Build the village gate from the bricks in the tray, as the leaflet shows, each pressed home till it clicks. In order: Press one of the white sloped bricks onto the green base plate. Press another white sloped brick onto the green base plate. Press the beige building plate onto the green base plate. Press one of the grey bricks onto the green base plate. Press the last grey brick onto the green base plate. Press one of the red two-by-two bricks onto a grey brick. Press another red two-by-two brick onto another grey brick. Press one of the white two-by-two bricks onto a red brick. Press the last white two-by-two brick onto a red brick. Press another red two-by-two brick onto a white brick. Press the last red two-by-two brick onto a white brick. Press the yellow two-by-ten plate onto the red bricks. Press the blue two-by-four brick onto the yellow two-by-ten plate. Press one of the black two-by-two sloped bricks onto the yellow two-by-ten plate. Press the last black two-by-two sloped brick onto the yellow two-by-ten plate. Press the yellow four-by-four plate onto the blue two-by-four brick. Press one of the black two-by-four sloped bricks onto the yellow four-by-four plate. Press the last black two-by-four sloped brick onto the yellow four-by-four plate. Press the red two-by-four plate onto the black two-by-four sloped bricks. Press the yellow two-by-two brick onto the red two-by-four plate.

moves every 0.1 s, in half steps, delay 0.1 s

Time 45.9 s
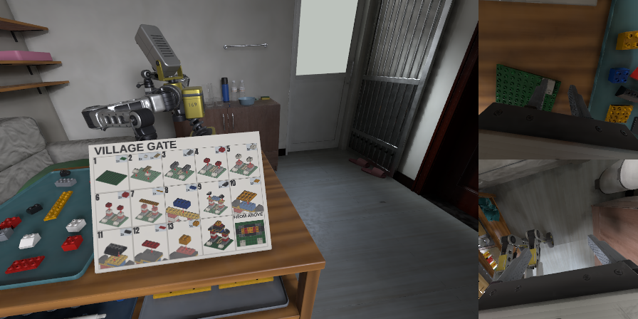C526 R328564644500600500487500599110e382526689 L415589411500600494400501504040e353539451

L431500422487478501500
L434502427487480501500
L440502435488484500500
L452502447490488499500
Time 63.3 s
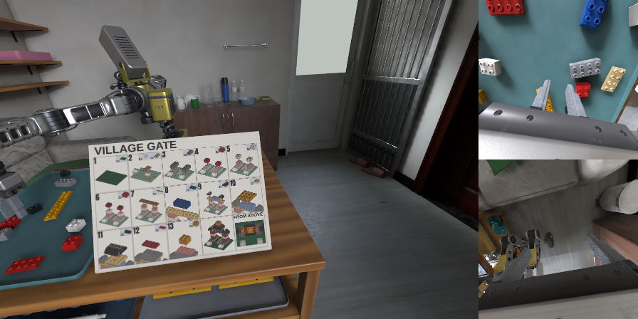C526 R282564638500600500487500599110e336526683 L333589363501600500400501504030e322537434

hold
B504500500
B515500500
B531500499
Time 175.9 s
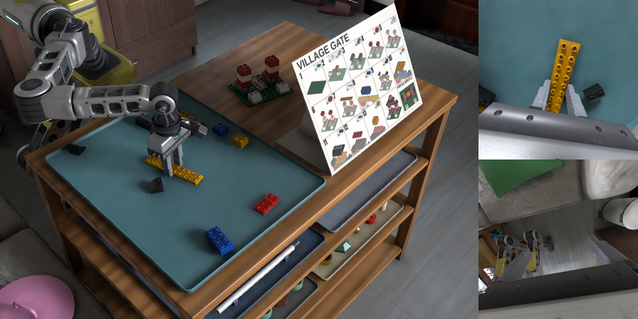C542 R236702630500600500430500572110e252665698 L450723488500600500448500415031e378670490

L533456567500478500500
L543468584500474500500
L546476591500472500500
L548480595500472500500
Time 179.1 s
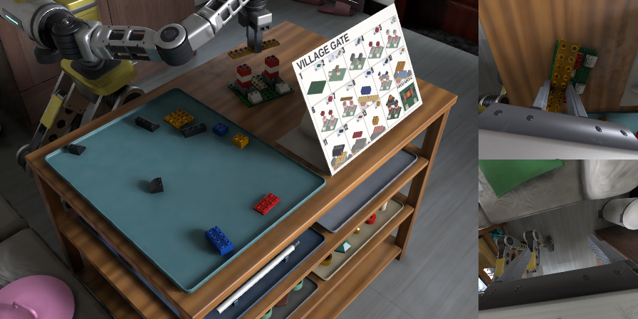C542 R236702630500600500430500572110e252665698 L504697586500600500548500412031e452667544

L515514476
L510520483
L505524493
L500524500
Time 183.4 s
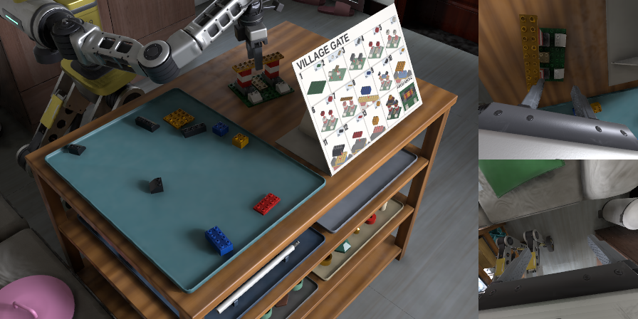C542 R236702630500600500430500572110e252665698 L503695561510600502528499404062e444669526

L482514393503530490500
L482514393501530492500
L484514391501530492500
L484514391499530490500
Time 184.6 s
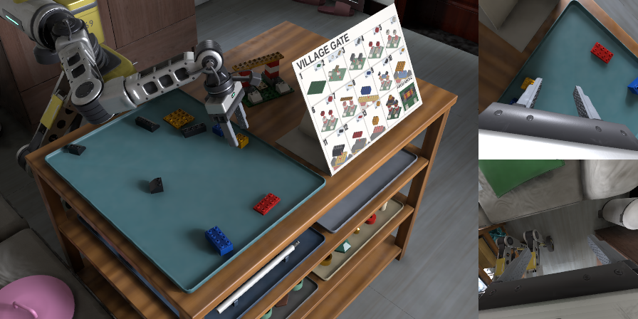C542 R236702630500600500430500572110e252665698 L492703492530595488462500407062e409676496

L481514388495530491500
L482512391493530491500
L480512390493530491500
L480512390493530491500e490508499
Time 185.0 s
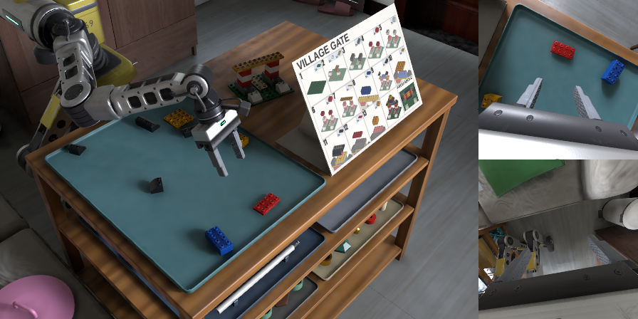C542 R236702630500600500430500572110e252665698 L488706468532592478443500418062e403676493

L481512388493530491500
L482514391491530491500
L482512397491528493500
L482510407493526495500
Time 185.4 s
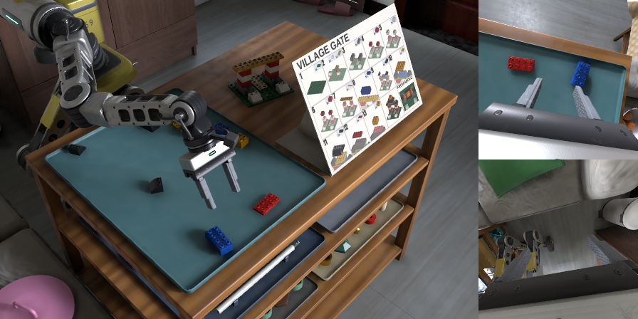C542 R236702630500600500430500572110e252664698 L483709444531589466426500433062e402677493

L487506428495520495500
L493504449494514497500
L497502473
L501500492498502500500
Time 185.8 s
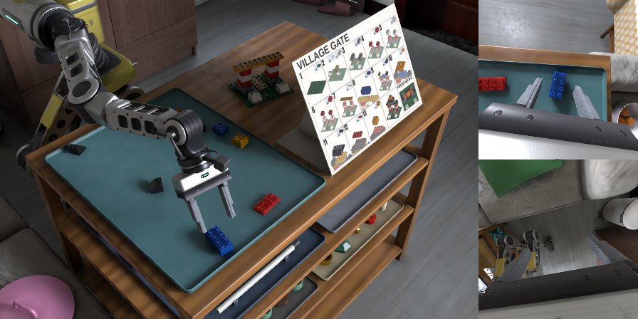C542 R236702630500600500430500572110e252664698 L480710430528587459418500443062e407675495

hold
hold
L503524494
L505546491
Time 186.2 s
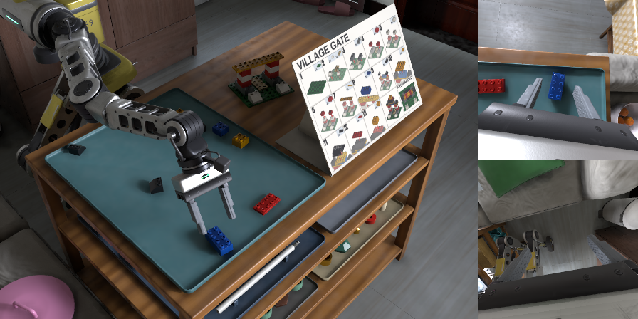C542 R236702630500600500430500572110e252664698 L480711430528587459418500443062e408675495

L507552493500500498500
L504542499
L500530500
L500518500
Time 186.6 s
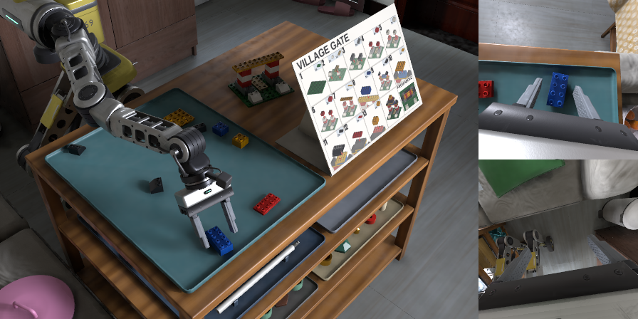C542 R236702630500600500430500572110e252664698 L481721429529586459418500443062e409678496

L500510500
L498506500
hold
hold
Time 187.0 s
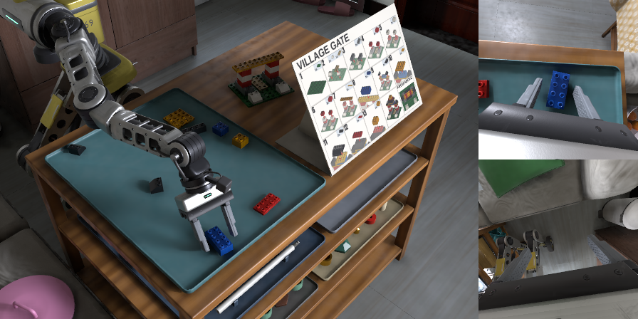C542 R236702630500600500430500572110e252664698 L481723428529586459418500443062e409680496

L502500502500500500460
L500500502500500500460
L500500500500500500460
L500500498500500500490
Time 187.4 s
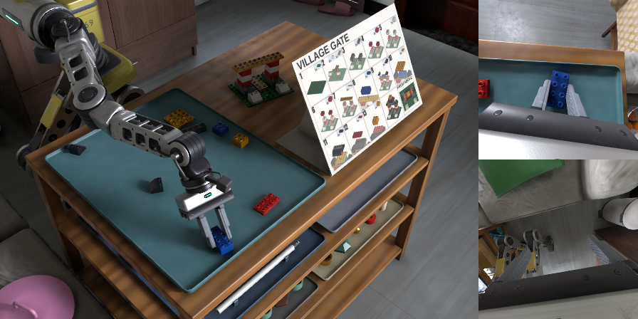C542 R236702630500600500430500572110e252664698 L481723429529586459418500443031e409680496

L500500500500500500490
L500500500500500500490
hold
hold
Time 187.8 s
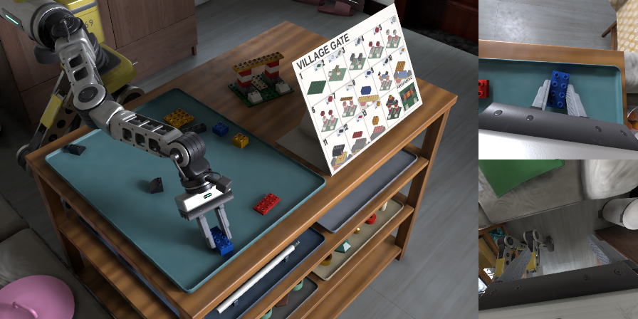C542 R236702630500600500430500572110e252665698 L481723429529586459418500443031e409680496

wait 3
L501474506500498500500
L504452517500494500500
L508448547500484500500
L511460582500474500500e450512483
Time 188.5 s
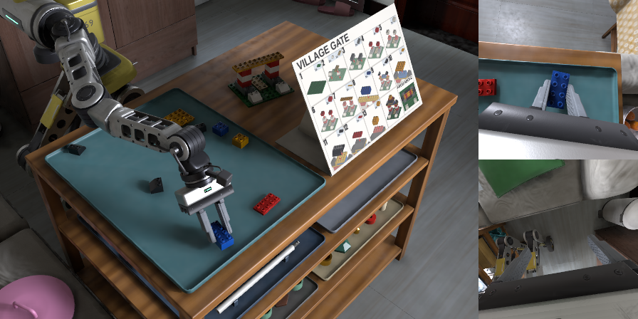C542 R236702630500600500430500572110e252665698 L482718430530586459419500442031e408678495

L514470605500470500500
L517478613500468500500
L519484617502468502500
L519486617502466502500
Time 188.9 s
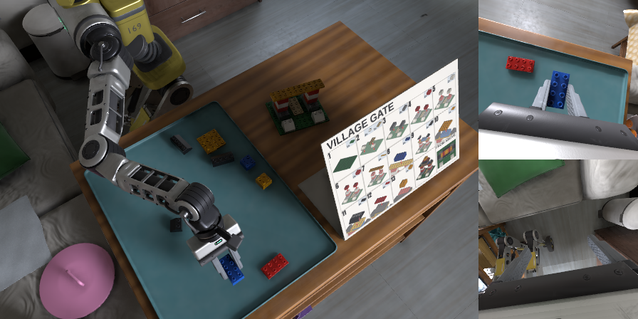C559 R277716534500600500445500583110e306679598 L488725311530586459420500440031e411694368

L538486612502466500500
L538486612502468500500
L538484612502468500500
L540484612502466500500
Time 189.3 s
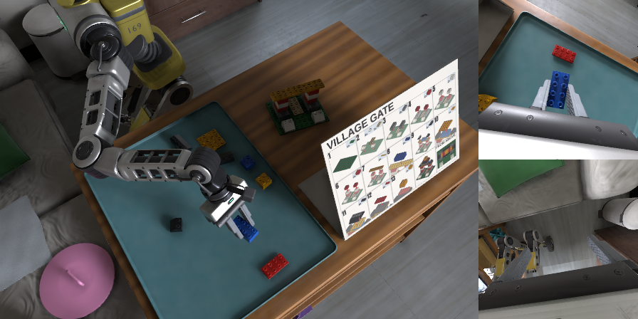C559 R277716534500600500445500583110e306679598 L496721334539586467436500423031e408694368

L538484612502466500500e520502501
L538484612500468500500e530506502
L538484612500468500500e532500502
L538484612500468500500
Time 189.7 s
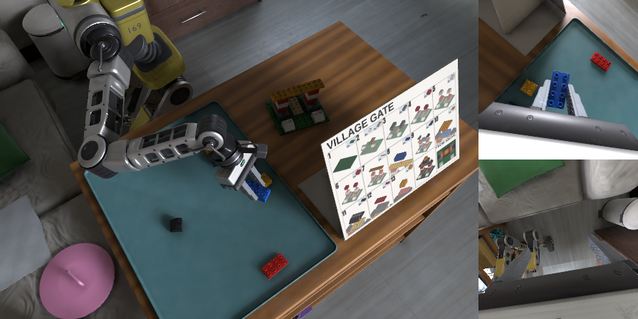C559 R277716534500600500445500583110e306679598 L504718358545586477456500410031e411695368

L536484610500468502500
L536484610502468500500
L536484610502468500500
L536484610500468500500
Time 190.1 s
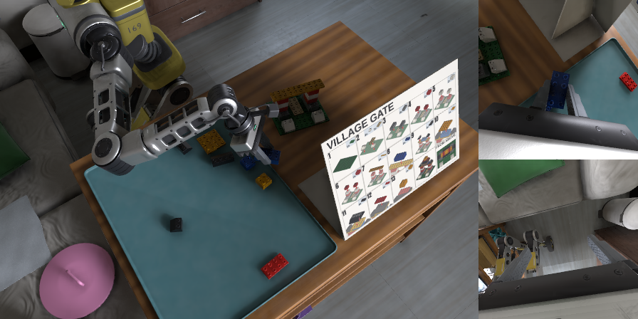C559 R277716534500600500445500583110e306679598 L512714381549587489478499402031e420693369

L536484612500468500500
L536484612500468500500
L534484610500468500500
L534484608500468500500
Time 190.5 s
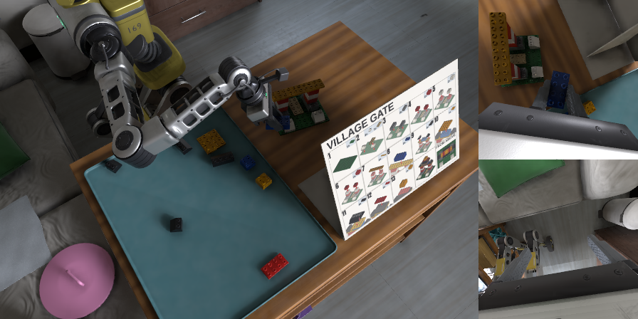C559 R277716534500600500445500583110e306679598 L520711405550587500501499400031e433690373

L532484604502470500500
L529486597502472500500
L524488575500478498500
L517492553500484498500
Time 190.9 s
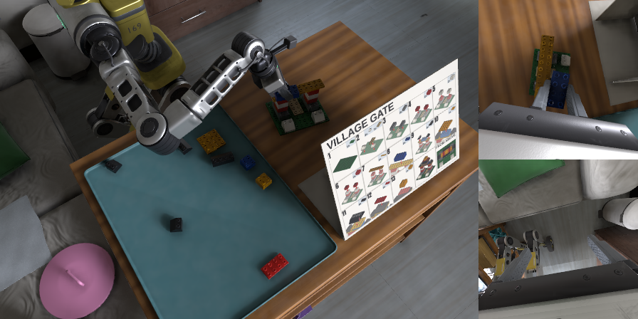C559 R277716534500600500445500583110e306679598 L527708427548587511524500403031e447687380

L508494528
L503498510
hold
hold
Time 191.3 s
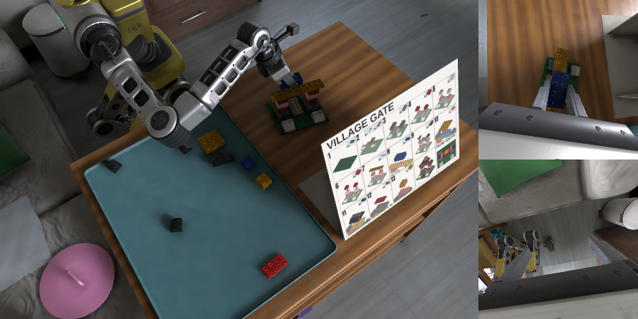C559 R277716534500600500445500583110e306679598 L529706434548586515530499405031e452686383

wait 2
L512502503500498502500
L524506507
L529512508
L527518509
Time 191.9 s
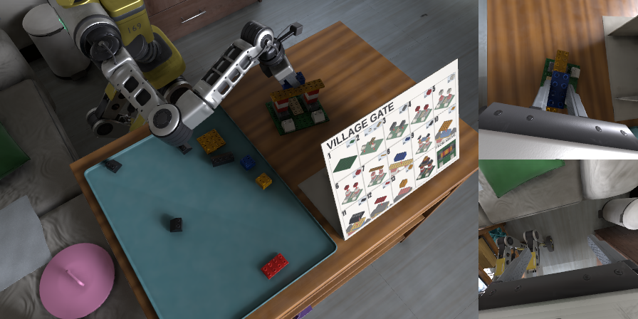C559 R277716534500600500445500583110e306679598 L532707435547587515531500405031e453685384

L516524505
L506528504
L500522500502500500500
L500516500
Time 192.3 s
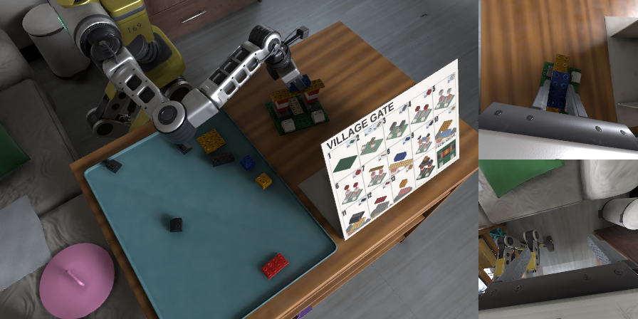C559 R277716534500600500445500583110e306679598 L535712436547587515531500405031e455685385

L500510500
hold
hold
hold
